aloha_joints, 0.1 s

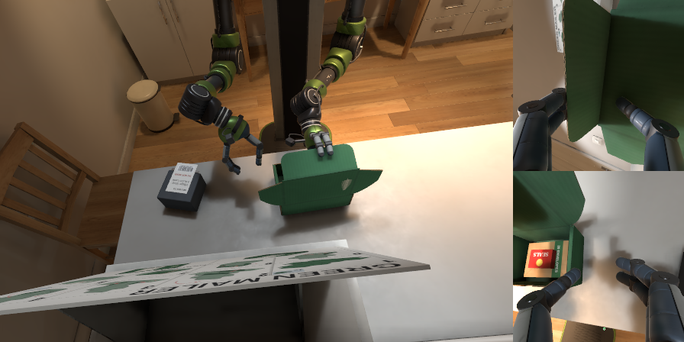R joints 3 15 98 56 -96 75, 630 -114 141, 47 28 -84, 31 -94 -14, 50, tips 0 -34 145, 12 33 146, -12 33 146. L joints -25 1 97 -51 -47 55, 665 108 214, 92 21 32, 32 7 -95, 49, tips 0 34 145, 12 -33 146, -12 -33 147. Torso joints 666. Base. Camera 1078 48 806, -53 -16 -83, -11 99 -12
[-0.432, 0.025, 1.701, -0.882, -0.828, 0.953, 0.39, 0.000, 0.034, 0.145, 0.012, -0.033, 0.146, -0.012, -0.033, 0.147, 0.047, 0.270, 1.713, 0.982, -1.676, 1.312, 0.40, 0.000, -0.034, 0.145, 0.012, 0.033, 0.146, -0.012, 0.033, 0.146, 0.666, 0.000, 0.000, 0.000]

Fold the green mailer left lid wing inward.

[-0.424, 0.042, 1.759, -0.730, -0.946, 0.821, 0.41, 0.000, 0.037, 0.145, 0.012, -0.033, 0.146, -0.012, -0.034, 0.146, 0.046, 0.270, 1.712, 0.981, -1.676, 1.312, 0.40, 0.000, -0.034, 0.145, 0.012, 0.033, 0.146, -0.012, 0.033, 0.146, 0.666, 0.000, 0.000, 0.000]
